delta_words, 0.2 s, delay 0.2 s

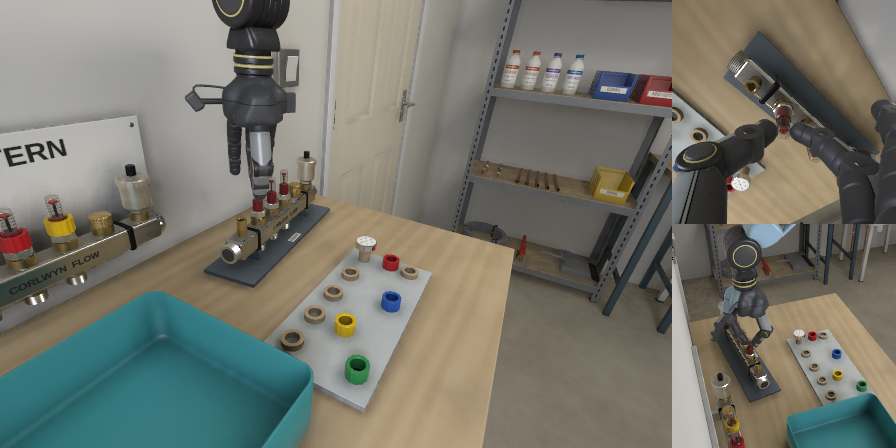R -122 229 595, 0 100 1, -33 -1 94, 13, tips 0 -19 175, 30 96 176, 0 17 178, -30 95 177. Camera 378, 3 45 89, 100 -7 0

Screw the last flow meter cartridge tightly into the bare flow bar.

R right 0 tipaway 0 open 12t500494500i500517490m500506500r500517491
